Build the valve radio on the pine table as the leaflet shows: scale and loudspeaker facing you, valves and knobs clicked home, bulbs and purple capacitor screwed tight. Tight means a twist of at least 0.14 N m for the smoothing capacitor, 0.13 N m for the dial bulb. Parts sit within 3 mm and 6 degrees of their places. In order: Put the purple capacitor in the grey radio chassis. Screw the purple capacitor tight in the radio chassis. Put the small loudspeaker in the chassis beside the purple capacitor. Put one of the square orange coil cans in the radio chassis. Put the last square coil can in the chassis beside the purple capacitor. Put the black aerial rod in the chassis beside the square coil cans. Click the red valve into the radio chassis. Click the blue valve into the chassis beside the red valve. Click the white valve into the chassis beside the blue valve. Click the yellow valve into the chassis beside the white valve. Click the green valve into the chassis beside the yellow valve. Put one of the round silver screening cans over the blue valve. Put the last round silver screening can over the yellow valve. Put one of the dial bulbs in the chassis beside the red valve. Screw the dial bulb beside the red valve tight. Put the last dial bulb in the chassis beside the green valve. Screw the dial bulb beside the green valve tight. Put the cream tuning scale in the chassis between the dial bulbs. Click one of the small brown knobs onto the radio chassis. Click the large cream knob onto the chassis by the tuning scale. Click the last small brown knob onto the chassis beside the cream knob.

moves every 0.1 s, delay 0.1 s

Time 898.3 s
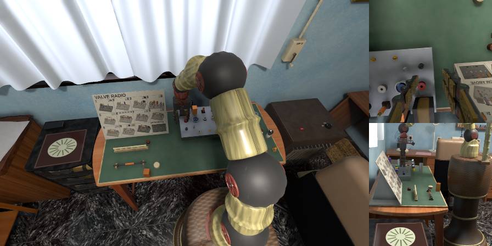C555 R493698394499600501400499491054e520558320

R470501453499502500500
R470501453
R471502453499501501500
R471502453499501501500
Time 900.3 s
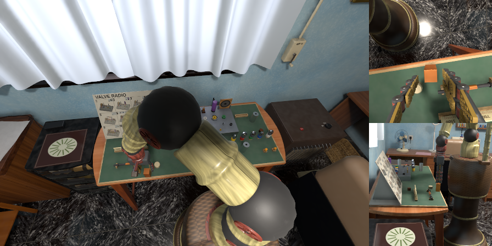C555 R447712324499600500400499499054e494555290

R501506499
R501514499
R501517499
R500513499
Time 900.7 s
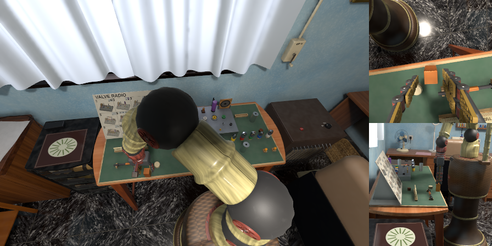C555 R447715324499600500400499499054e492557292

R501507499
hold
hold
R501498499500500500468
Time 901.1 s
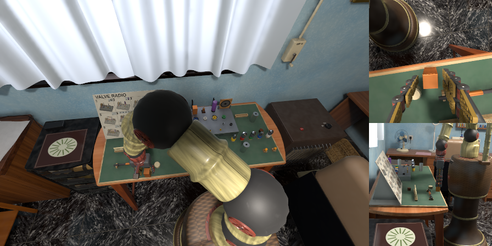C555 R447719324499600500400499499054e491560293

hold
hold
hold
hold
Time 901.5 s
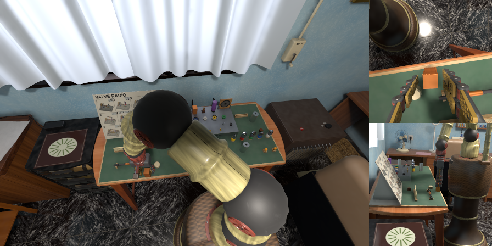C555 R447719324499600500400499499054e490560293

hold
hold
hold
hold
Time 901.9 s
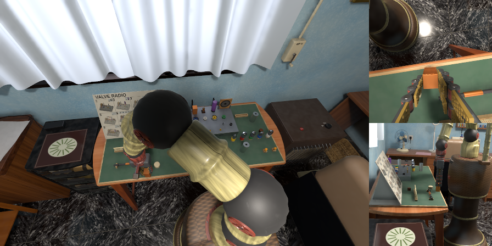C555 R447719324499600500400499499032e490560293

hold
hold
hold
R502489501
R504479503
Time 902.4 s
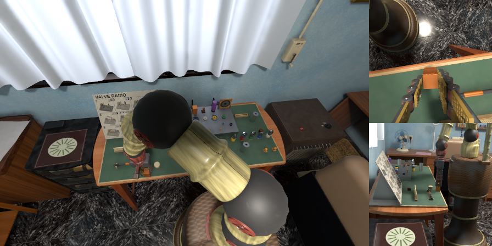C555 R447719324499600500400499499031e490560293

R510472511
R518474519500499500500
R527479531
R533484540500499499500
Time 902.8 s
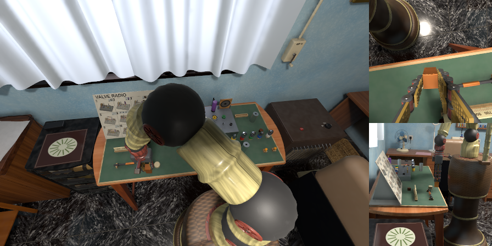C555 R450710328499600500400499499031e497554292

R536487545500499499500
R537488546501498499500
R538489545
R538488545501499499500
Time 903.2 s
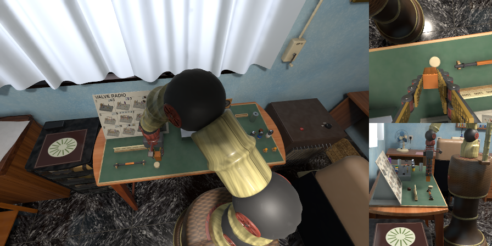C555 R464705346499600500400499497031e506552298

R538488546501499499500
R537488546501498499500
R538489545
R538488546501499500500
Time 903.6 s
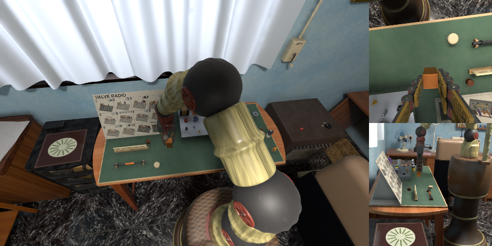C555 R479701364499600500400499495031e514552306

R538488546501498500500
R538488546
R537488546500499499500
R537488546500499499500
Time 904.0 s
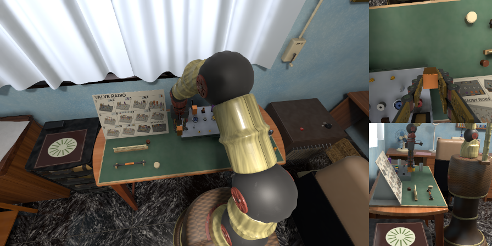C555 R494696383499600500400499493031e521553313

R538488546501498499500
R538488545
R538488545501499500500
R537489545501499500500
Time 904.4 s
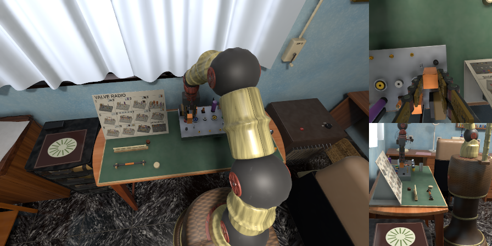C555 R509692402499600500400499491031e528557322

R537488545501498499500
R536490543
R532494538501499500500
R526501531501499500500
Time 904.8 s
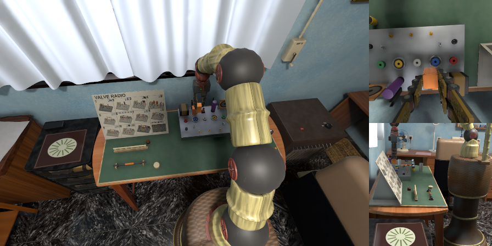C555 R523688420500600500401500489031e534563332

R518512521
R511522513
R505529504
R501527500
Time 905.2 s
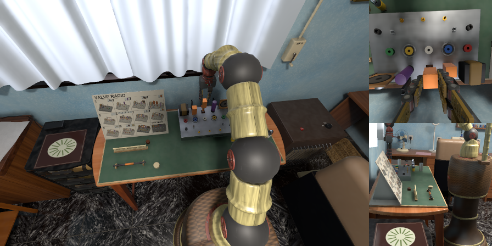C555 R531693431500600500401499488031e537571339

R499520498
R499513499
R500505499
hold
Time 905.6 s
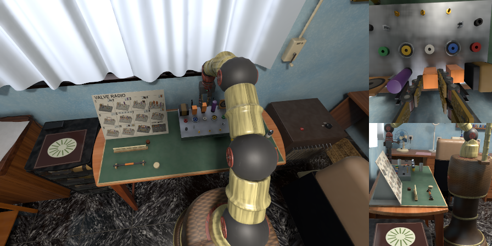C555 R532702431500600500401500488031e537576342

hold
hold
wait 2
R500499499
R499499499
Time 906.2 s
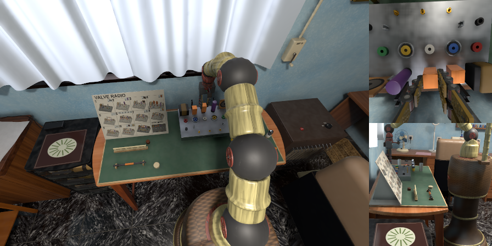C555 R532703431500600500401500488031e537576342

hold
hold
hold
R501500498
R501501498499500500500
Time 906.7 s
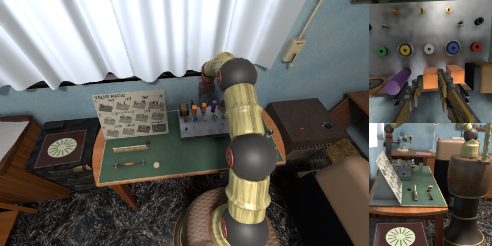C555 R531703431500600500401500488031e537576342

R500503498
R500503499
R500504499
R500504499
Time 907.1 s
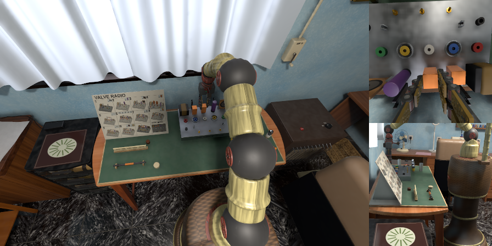C555 R531705431500600499401500488031e537578343

R500505498
R500505498
hold
hold
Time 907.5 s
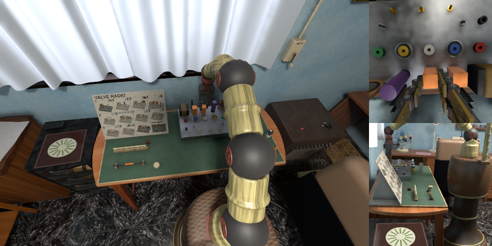C555 R531707431500600499401500488031e537579344

R500500499500500500510
R500500499500500500509
hold
hold
hold
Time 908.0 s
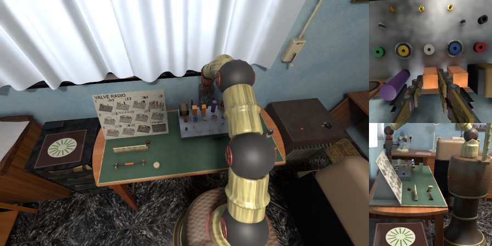C555 R531707431500600500401500488032e537579344

hold
R501498498
hold
hold
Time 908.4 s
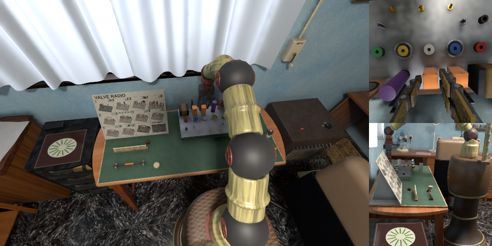C555 R531708431500600500401500488040e537579344

R500498499
hold
R500497499
R500490499
R499483498500499500500
R496477495500498500500
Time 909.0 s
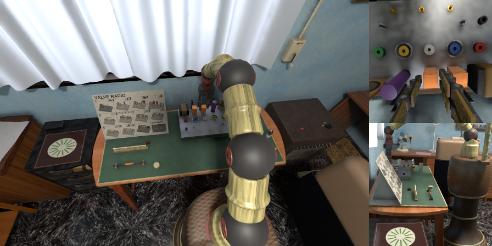C555 R531706431500600500401500488040e537578343

R491478491500496500500
R481481484500493500500
R472488476500489500496
R463495469500486500500
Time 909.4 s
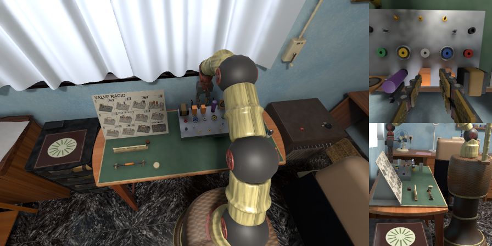C555 R526698426500600500402500480040e535572339

R459500465500483500500
R456503463500482500500
R456504463499482500500
R456505463499483501500
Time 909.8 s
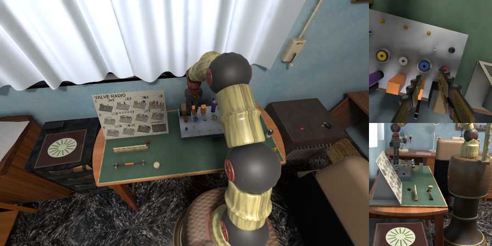C555 R509699413501600501409501458036e528566332

R457506462499483501500
R457505462500482501500
R457505462500482501500
R457505462500482501500
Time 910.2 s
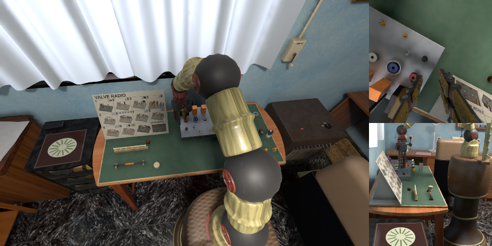C555 R491702397501600500423501436036e519562325

R457505463499482501500
R457506462499482501500
R457505463499482501500
R457505463500483501500
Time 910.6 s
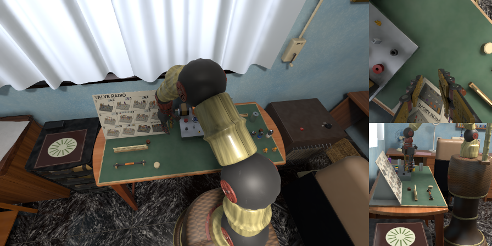C555 R473705382501600500442501419036e510561318

R456505463500483501500
R457506462500482501500
R457505462499482501500
R457505463499482501500
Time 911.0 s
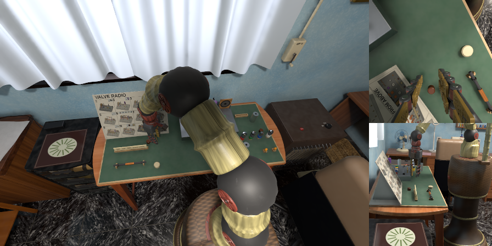C555 R455708367501600501464501407036e500561312

R456505463500482501500
R456506463500482501500
R457506463499483501500
R460508465499483501500
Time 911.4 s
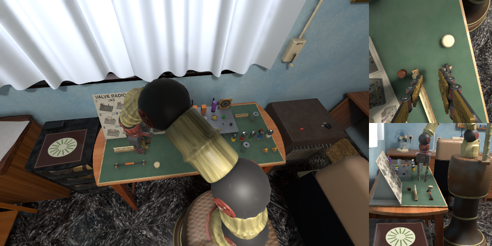C555 R437711352501600501489501401036e490563305

R463511468500485501500
R470515474500488501500
R478517481499491501500
R489516490499495501500
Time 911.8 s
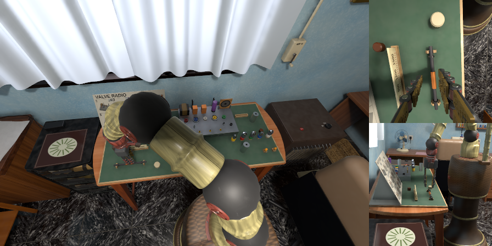C555 R422716340501600501509501400036e481568300

R496513496500498501500
R500507499
hold
hold
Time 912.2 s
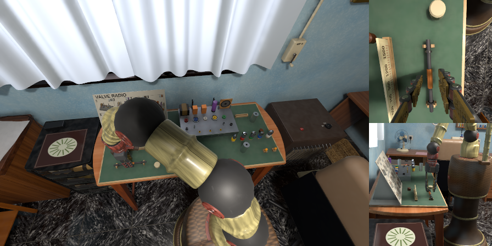C555 R420722338500600501512501401036e477572300

hold
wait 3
R502498500
hold
R502498499
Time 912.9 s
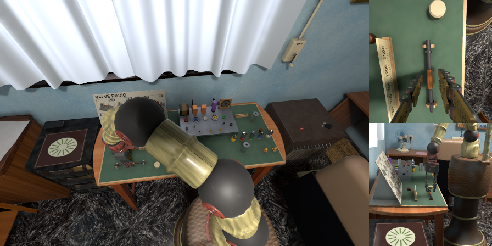C555 R420722339500600501512501401036e477572300

hold
hold
R501506500
R501513501500499500500
R502516500
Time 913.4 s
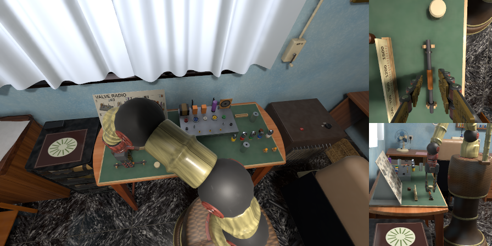C555 R420724339500600500512500401036e476572301

R501511500
R502506499
hold
hold
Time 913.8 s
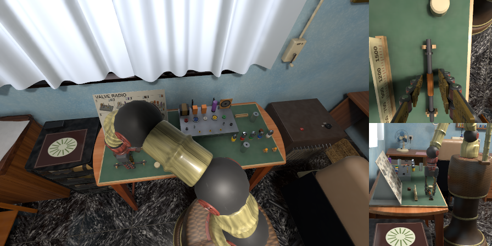C555 R421728339500600500513500401036e475576302

R501497499500500500464
hold
hold
hold
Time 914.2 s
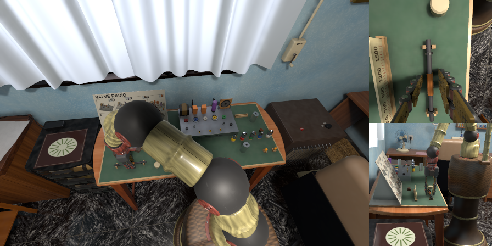C555 R421728339500600500513500401036e475576302

hold
hold
hold
hold
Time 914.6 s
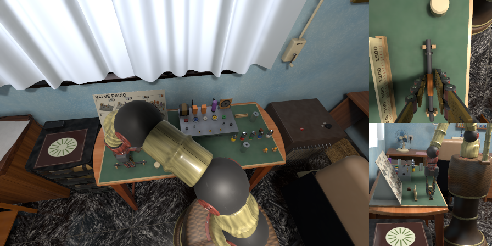C555 R421728339500600500513500401018e475576302

hold
hold
hold
hold
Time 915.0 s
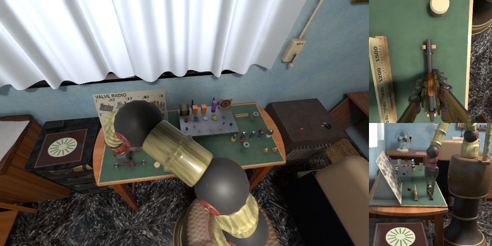C555 R421728339500600500513500401013e475576302

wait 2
R501491500
R501483500
R504476503
R511474507
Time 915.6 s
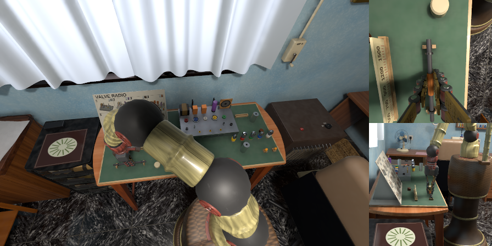C555 R421725339500600500513500401013e476574301

R520473516
R528475524
R536479530
R540482534
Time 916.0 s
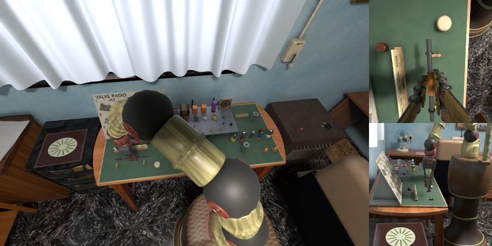C555 R428716345500600500513500401013e483567303

R543485535
R543486535
R544487534
R545487534
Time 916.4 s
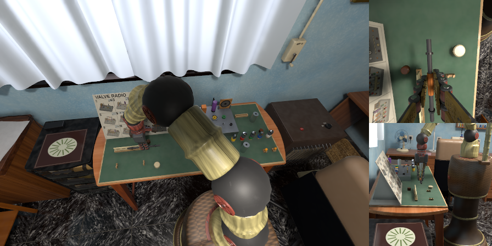C555 R444710359500600500513500401013e493563308

R545487534
R545487534
R545486533
R546486533
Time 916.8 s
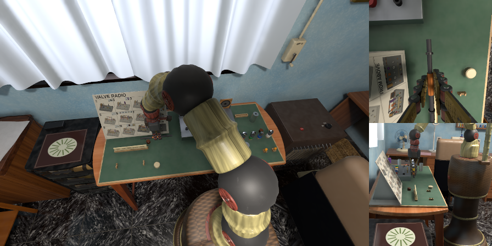C555 R462705373500600500513500401013e503560313

R546486533
R545487533
R545487534
R544487534
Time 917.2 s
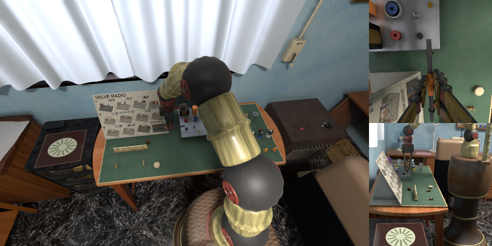C555 R480700387500600500513500401013e513559318

R544487535
R543487535
R543487537
R542488537
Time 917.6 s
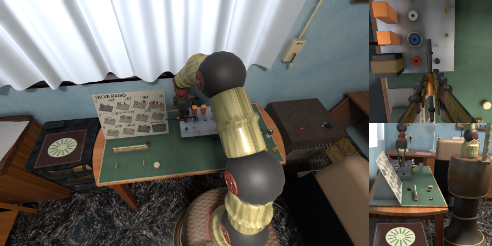C555 R497696402500600500513500401013e522560324

R541488539
R539488540
R538489542
R537491542
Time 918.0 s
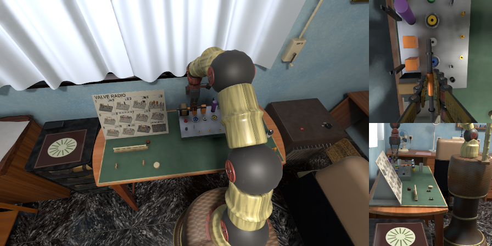C555 R514691418500600500513500401013e529564331

R534495542
R531499539
R524506531
R517511522
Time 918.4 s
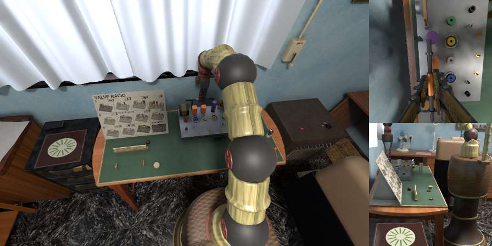C555 R528690435501600500513499401013e535573341

R508513511
R502511503
R500506498
hold
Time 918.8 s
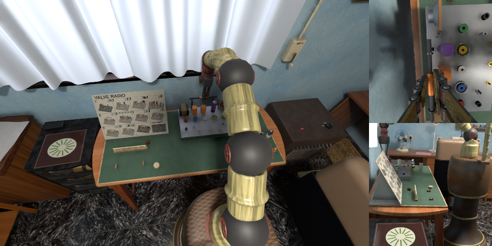C555 R532695441501600500513500401013e537580346

R500498499
hold
hold
hold
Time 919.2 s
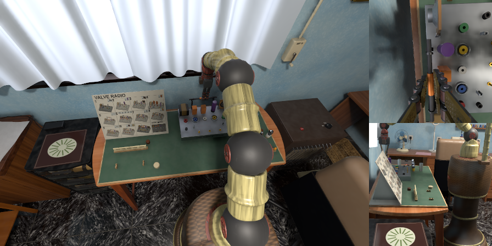C555 R532696441501600500513500401013e537580346

R499497499
R499497498
hold
hold
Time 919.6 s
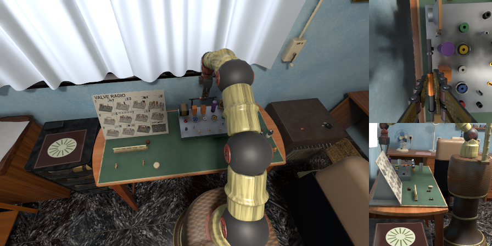C555 R532696441501600500513500401013e537580346

hold
R500500499
R500502499
R501503498
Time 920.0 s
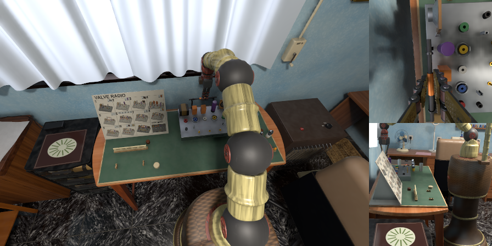C555 R532696441501600500513500401013e537580346

R501502498
R500503498501500500500
R500504499
R500505499
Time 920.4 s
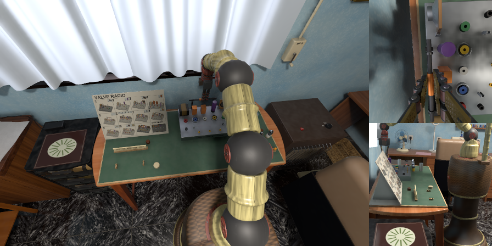C555 R532698441501600501513501401013e537581346

R500504499
R500502499
hold
hold
R500499499500500500510
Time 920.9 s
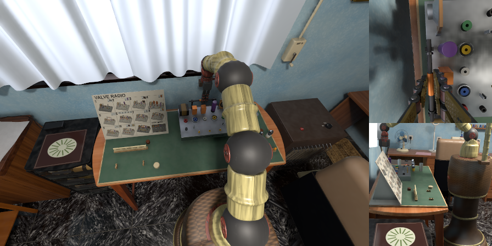C555 R532700441501600501513501401013e537582347

R500499499500500500509
hold
hold
hold
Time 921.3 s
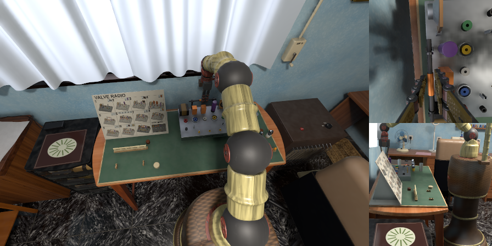C555 R532701441501600501513501401022e537582347

hold
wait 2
R500492498
R501484497
R504478492500501500500
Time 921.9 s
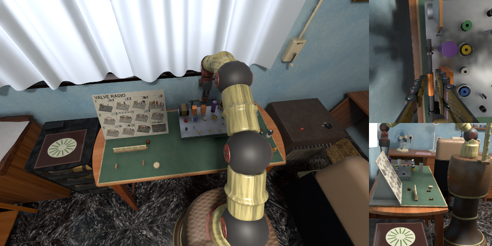C555 R532700441501600501513501401022e537582347

R510478484500503500531
R518482471500506500500
R525486462500508500500
R531492456499509500500
